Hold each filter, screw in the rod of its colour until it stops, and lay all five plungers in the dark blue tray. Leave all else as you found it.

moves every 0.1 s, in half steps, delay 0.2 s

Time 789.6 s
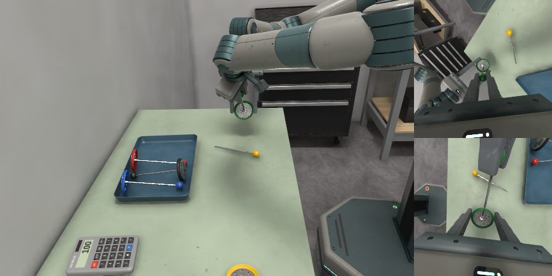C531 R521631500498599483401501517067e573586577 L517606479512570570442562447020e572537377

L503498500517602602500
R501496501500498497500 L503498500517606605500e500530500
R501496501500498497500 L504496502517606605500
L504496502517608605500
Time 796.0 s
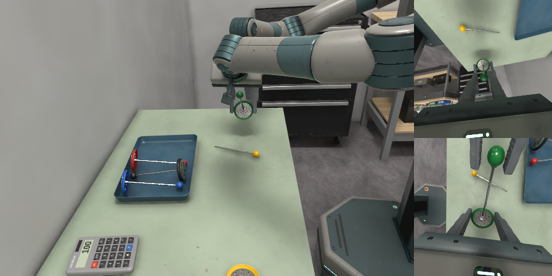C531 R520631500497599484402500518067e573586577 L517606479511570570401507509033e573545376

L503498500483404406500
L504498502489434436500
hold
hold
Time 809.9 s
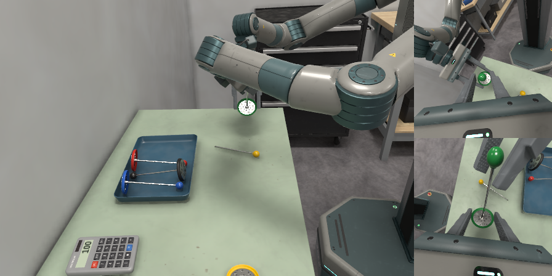C531 R524627500497592462400499505066e577591586 L525601486541558570557544430042e567567387

R527468494457494522500 L547482544526502443500e493554539
R527468494457494522500 L544486541530498447500e505560528
R527468494457494522500 L541490538532496450500
R526468495457492522500 L536494535537492454500
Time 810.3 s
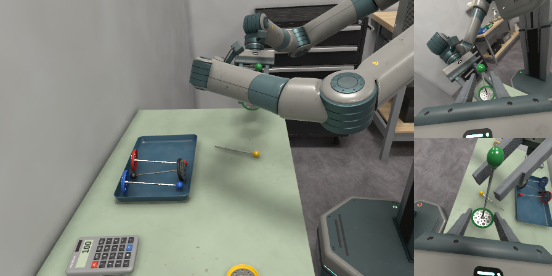C531 R528622498488579440401487503066e586602596 L533597494559531574567531433042e564574395

R526468495458492523500 L535496531541492459500
R524468494458492523500 L530500526542490463500
R523470495461494520500 L528500521542490469500
R518476496468496516500 L519502515533492477500
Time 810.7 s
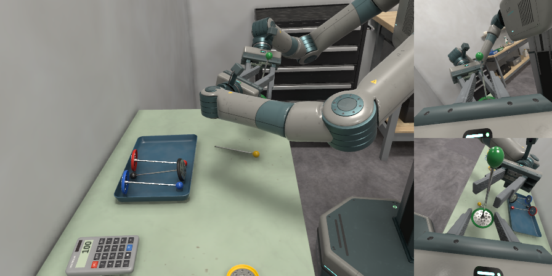C531 R532617497482560422403475503066e597612602 L539596500561499580577525442042e567586398

R513484499480498511500 L514500509526496487500
R507490502489500505500
L506498503506498497460
L503498503501500499460
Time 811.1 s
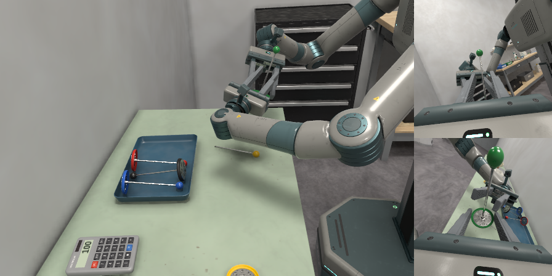C531 R534613496479544413406467506066e606620605 L542597502556476580583525450042e573598400

L504498502500500500472
hold
hold
hold
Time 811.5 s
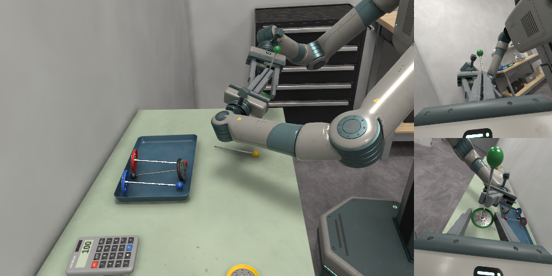C531 R534613496479543412406467506066e607621605 L542597502555475579583525450004e574599401

R503498500500500500539
hold
hold
hold
R504496504 L499496499
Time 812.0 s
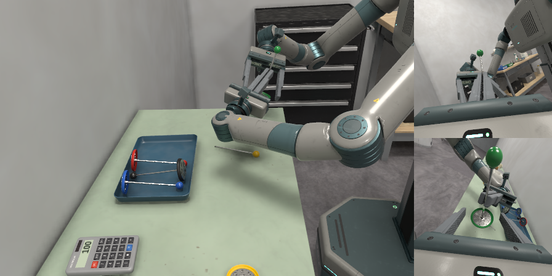C531 R534613496479543412406467506105e607621605 L542597502555475579583525450004e574599400

R505492514 L488494487497500500500
R511484529 L472494474489498497500
R514474550 L447502465472494491500
R517468561 L425514464452490482500
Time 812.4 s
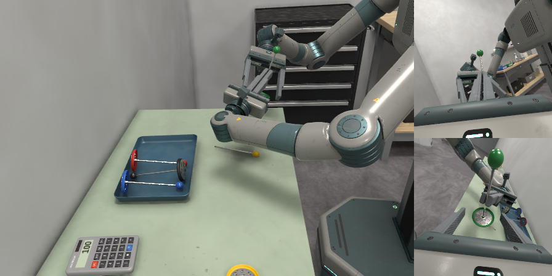C531 R535613497479543412406467506105e607621605 L541597501555475580583525450004e574599400

R515470560 L409528471437482474500e468426478
R514478544500498500500 L402536478426476468500
R509486524 L399542483423470466500
L397544482423464466500
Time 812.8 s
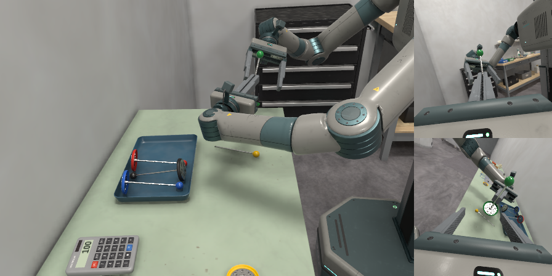C531 R537608506478544413406467507105e609619612 L528600495548492587588502452004e570591397

L396544480427458464500
L396544478430452464500
L396544478433448464500
L396542478436444464500
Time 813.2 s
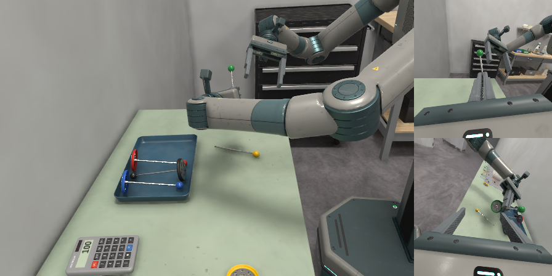C531 R538607508479544412406467506105e610618615 L510608492532523592591466477004e566578394

L395542476440438466500
L396540475443434469500e473428515
L395540473446430472500e468426525
L395538470451426475500e465426533
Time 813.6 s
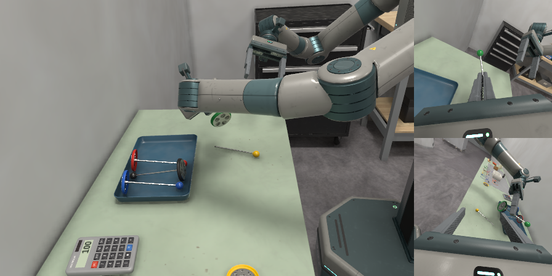C531 R538607508479543412406467506105e610618615 L492615487510552585582447522004e562567394

L395536470454422478500e466432543
L396536469458420482500e465436553
L396534469461416485500e462438567
L400538468468418489500e457446580
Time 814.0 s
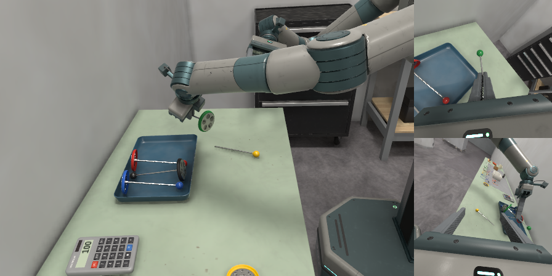C531 R538607508479543412406467506105e610618615 L474622482488574566553449567004e557555398

L410542469472424494500e461462584
L429554468479438498500e467484578
L454572472486460500500e479518562
L479586473493478501500e489546538
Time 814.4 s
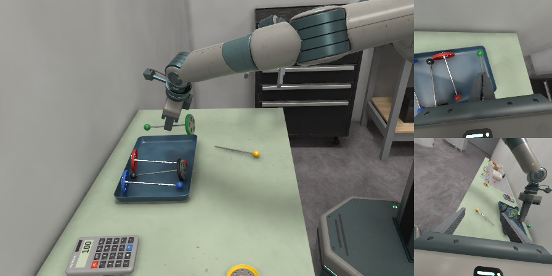C531 R538607508479543412406467506105e610618615 L457629476468585541513461591004e551545409

L496586476
L502572479
L503546486
L503526492
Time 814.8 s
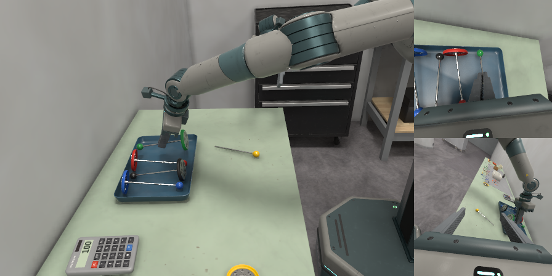C531 R538607508479543412406467506105e610618615 L452643472463587533500465594004e549549416

hold
hold
hold
hold
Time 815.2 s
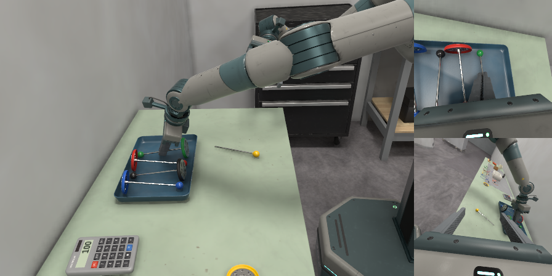C531 R538607508479543412406467506105e610618615 L452648470463587533500465594004e549554416

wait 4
R501498499 L506500500499502501513
hold
hold
hold
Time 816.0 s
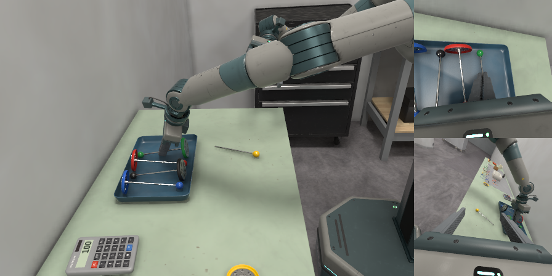C531 R538607508479543412406467506105e610618615 L452648470463587533500465594017e549554416

L503492500
L509482497
L513464490
L522432482500498500500
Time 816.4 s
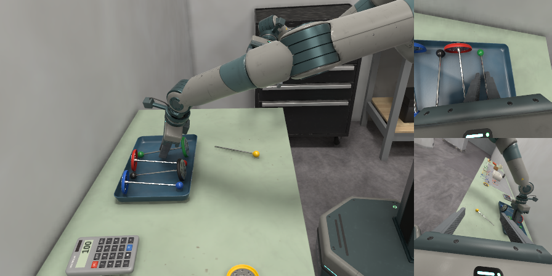C531 R537607508479543412406467506105e610618615 L452648470463587533501465594017e549554416

L531406468499496499540
L542400443494490497540
L552412415492482494540
L561432387487474493531
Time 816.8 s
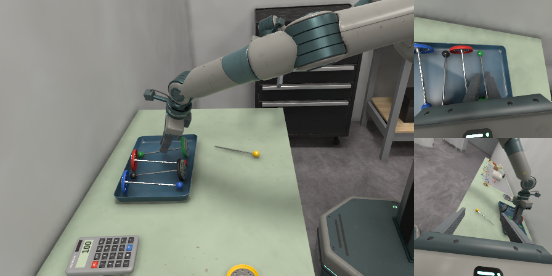C531 R537607508479543412406467506105e610618615 L455640467463587532500465594034e551546410

L566448369486468491500e552450415
L569458357483466491500e560472410
L570460353483464491500e563480412
L572460352483464494500e569490413
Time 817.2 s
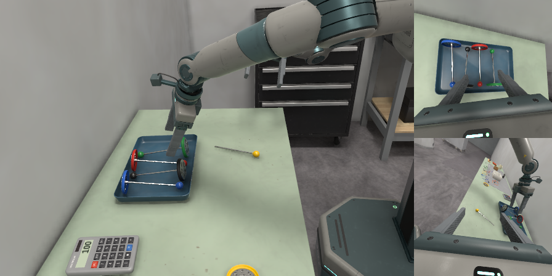C531 R538607508479543412406467506105e610618615 L464627451462590522487471595088e558532396

L570460353482462495500e567496420
R503498503 L572466352482462495500e568494427
L570476353480462497500e567500434
L570492350482462498500e568516435
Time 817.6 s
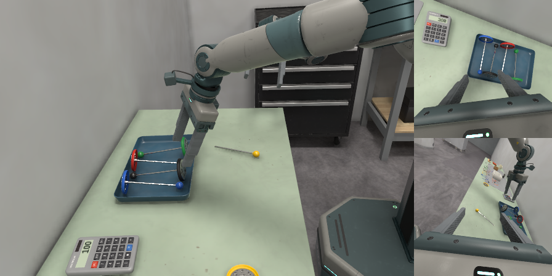C531 R537607508479543412406467506105e609618615 L475621426462592506467480592088e570530380

L570508350480462499500
L572518349482462501500
L572520352482462504500
L573522353482464504500
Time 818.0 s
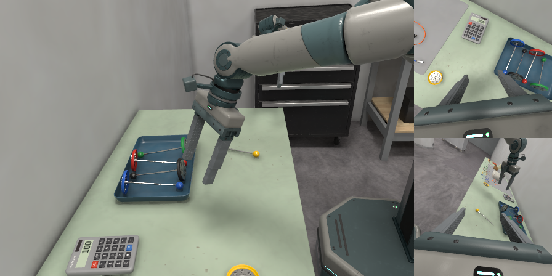C531 R537607508479543412406467506105e609618615 L487618401463592488447490584088e583531368

L573522353482464504500
L570524356480464505500
L564536367481468507500
L551562399486476505500
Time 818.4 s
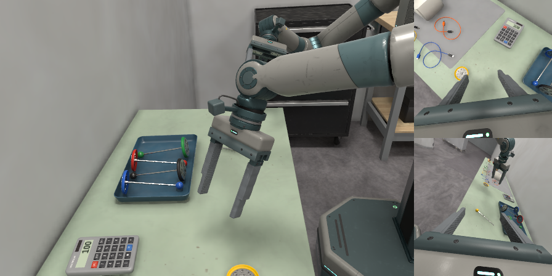C531 R537607508479543412406467506105e609618615 L498623376466590471431496572088e595536359

L536582433490484504500
L519582468
L509566489
L503536500
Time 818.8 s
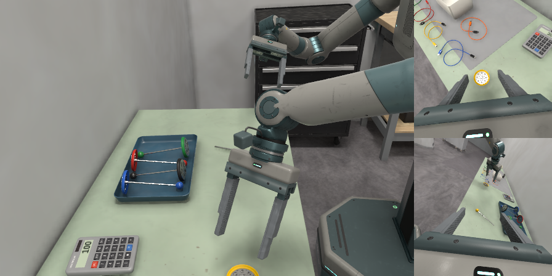C531 R538607508479544412406467506105e609618615 L507632357469586459420500560088e602541355

hold
hold
hold
hold
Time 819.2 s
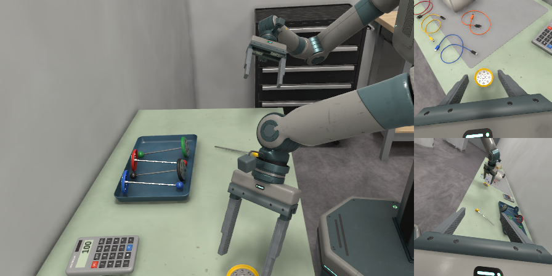C531 R537607508479543412406467506105e609618615 L508641355469585457419500559088e600544356

L501498501
hold
hold
R503498503
L501496501
R503498503
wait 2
L500510497
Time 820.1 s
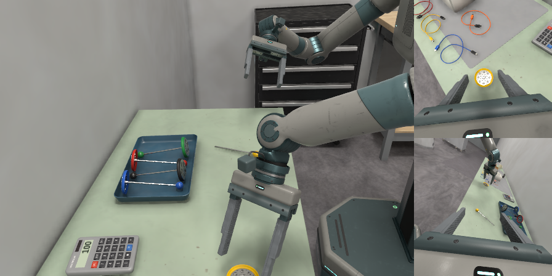C531 R537607508479543412406467506105e609618615 L508641355469585457419500559088e599544356

L499524496
L496542493
L493548493
L497542494
L500530497
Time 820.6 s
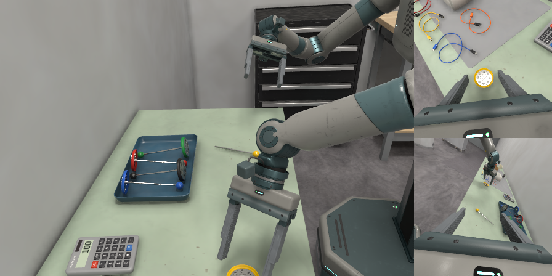C531 R538607508479544412406467506105e609618615 L507644354469585457419500559088e598545357

L501514501
L501504501499498501460
L501498501500498500460
R503498503 L501496501500498500460
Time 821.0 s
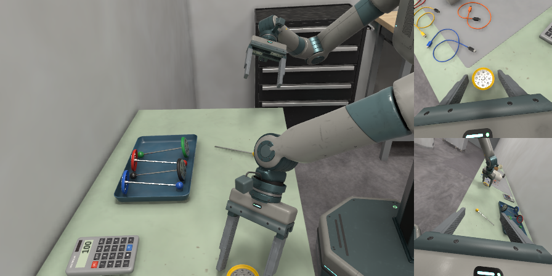C531 R537607508479544412406467506105e609618615 L507651353469585457419500559088e595547359

L503496500500500500460
L504494502500500500490
L504478502500500500490
L504458507500500500490
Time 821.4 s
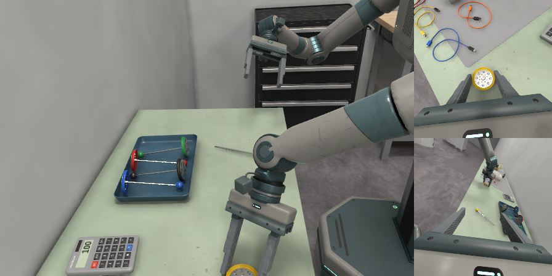C531 R537607508479543412406467506105e609618615 L506651353469585457419500558066e595547359

L509438524500504500500
L517432553500508500500
L529448588500514500500
L538470618500520500500
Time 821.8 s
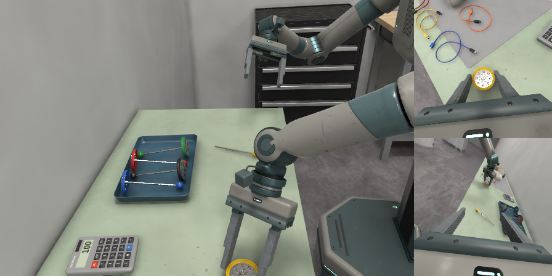C531 R537607508479543412406467506105e609618615 L507646354469585457419500559066e597545357

L545490637501524499500e489496505
L546498644501524499500e478496512
L547498648501524499500e467494518
L549500647501524499500e457498524
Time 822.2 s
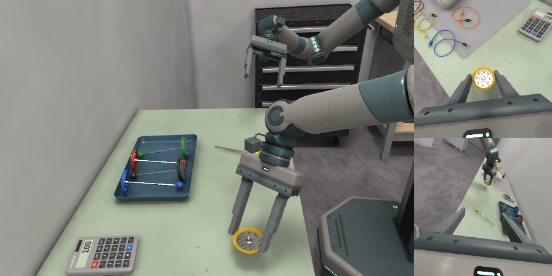C531 R538607508479543412406467506105e610618615 L512640371465585460425500567066e600544356

L550498648501524499500
L547498648501524499500
L547498648500524500500
L547498648500526500500e426508553
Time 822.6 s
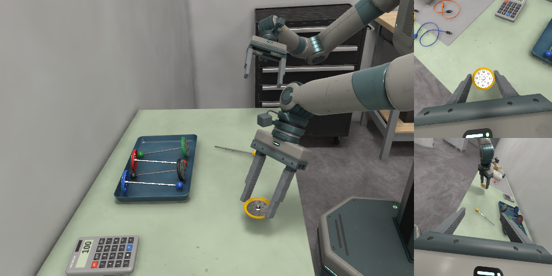C531 R538607508479543412406467506105e610618615 L520640396460585466436500576066e594544359

L549498647500526500500e421506562
L547500643500524500500e415508573
L542514623500520500500e422518572
L533530596499516501500e433528566
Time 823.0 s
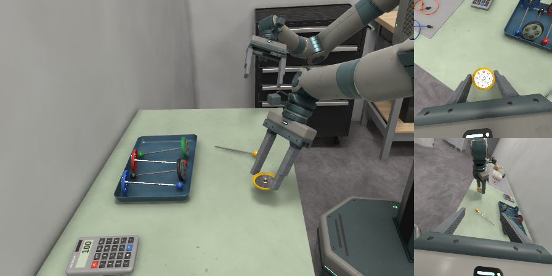C531 R537607508479544412406467506105e610618615 L527640421455585472447500585066e583545367

L520548559e456536544
L512556527e474536530
L505548509
L503530503
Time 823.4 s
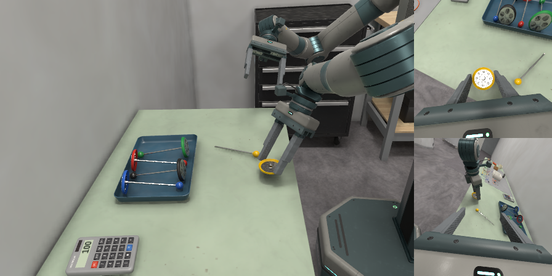C531 R537607508479543412406467506105e610618615 L533644438452585476456501590066e571549379

L501514501
hold
hold
hold
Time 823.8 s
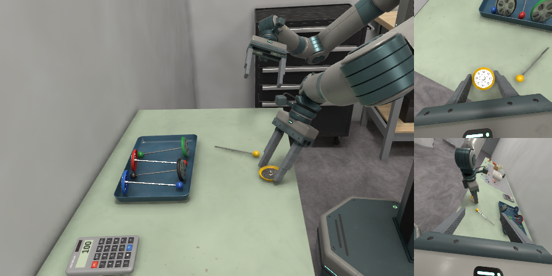C531 R538607508479544412406467506105e610618615 L533651439452585477457500590066e569553381

R503506483500502497500 L501496501501500501522
R501518460500506494483 L501494501
R499536424502510487500e486526436 L503478500
R496550394503516483500e483534409 L499462501500502497500
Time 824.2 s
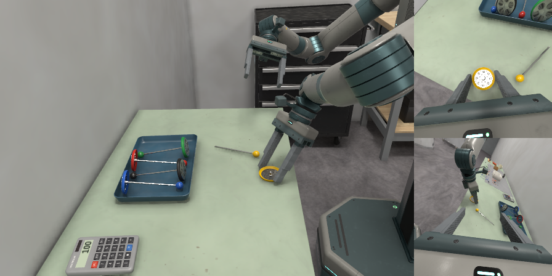C531 R537607508479544412406467506105e610618614 L533651439452585477457500590083e569553381

R498560370503518480500e482536388 L480442505499508493500
R498564361505520479500e486534378 L456436512497518489460
R498566361505520479500 L422450522496534482460
R498566361505522479500e494518415 L395472531498546474460e481444521
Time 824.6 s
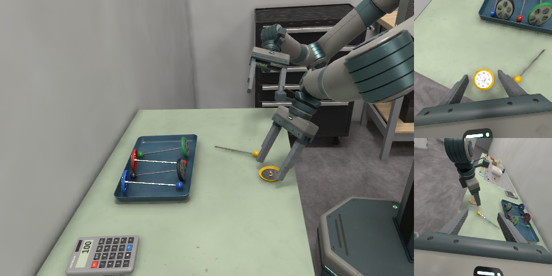C531 R537615492477547415404475512088e607623601 L532646440453585478458500591088e570550379

R496568363503522480500e502524366 L373490535498554472477e469452535
R496568363503522480500 L365496538499558470500e462460547
R498566361502522479500 L363496539502560473500e456474558
R498562367503522480500 L365494538503562475500e455488563
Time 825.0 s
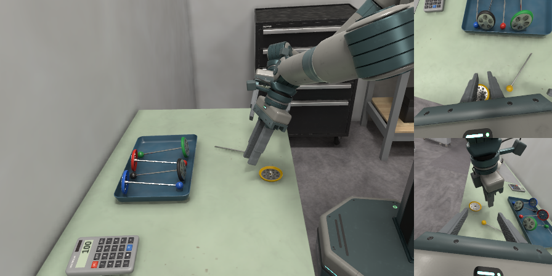C531 R536627468473551419404487524088e605626582 L517641444460591486480506598026e568541382

R498550394502520484500 L369494536506560480500e452498571
R499536424503514489500 L376496535508558482500e451520574
R500522459e503502453 L397496531506550486500e459528570
R502506482500504497500e499500476 L423496526504538490500e466532557
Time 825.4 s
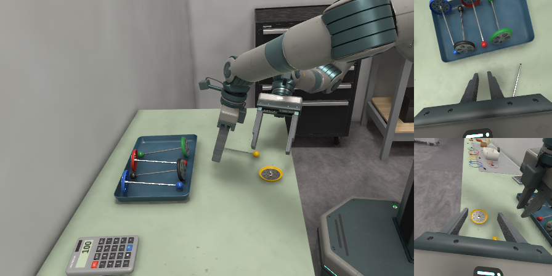C531 R535637446470556423406498534088e608628558 L493641449473596499516506599026e560537392

R504502496500502500500e497506491 L457498516503524494500e481524538
hold
hold
L503498500
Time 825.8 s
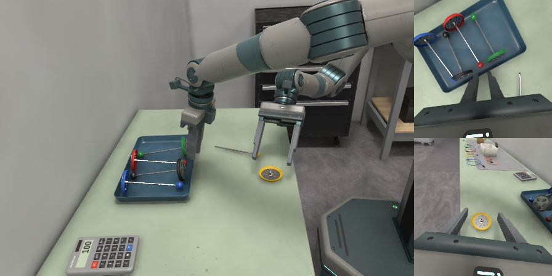C531 R535640440469557424408500538088e609629552 L478640454481598508539500592026e554541402

R501498501
hold
hold
R500510500
